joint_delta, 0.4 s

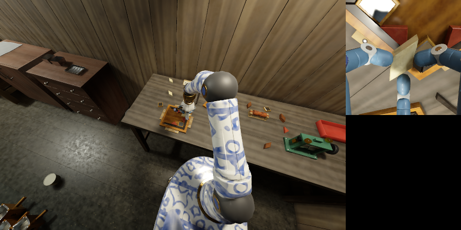R joints -31 46 -2 94 1 40 12, 497 247 860, 1 -1 -100, 95 30 0, 30, tips 0 -22 132, 20 12 132, -20 12 132. Torso joints 570. Base. Camera 7 175 1582, 52 19 -83, 34 -94 0

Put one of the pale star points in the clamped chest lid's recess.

R475541512456492498499497t500502499i500498500m501498500 B500500500
